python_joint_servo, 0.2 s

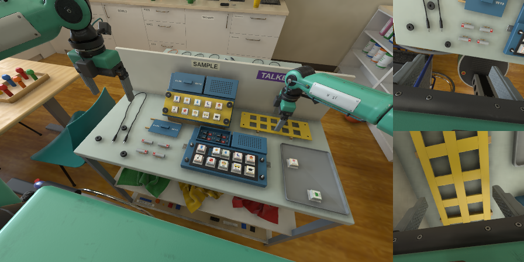R joints 87 29 -96 71 -90 81 -48, 719 -199 49, 0 0 -100, -100 0 0, 110. L joints 119 72 -98 121 108 -102 50, 445 364 278, 0 0 -100, 0 -100 0, 110. Torso joints 578. Base. Camera 130 21 565, 63 17 -76, 26 -97 0
right.servo_j([1.511, 0.511, -1.679, 1.232, -1.572, 1.419, -0.846])
right.gripper.move(0.110)
left.servo_j([2.084, 1.265, -1.719, 2.109, 1.880, -1.783, 0.866])
left.gripper.move(0.110)
torso.move(0.578)
base.move(0.000, 0.000, 0.000)

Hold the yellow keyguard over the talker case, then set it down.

pass
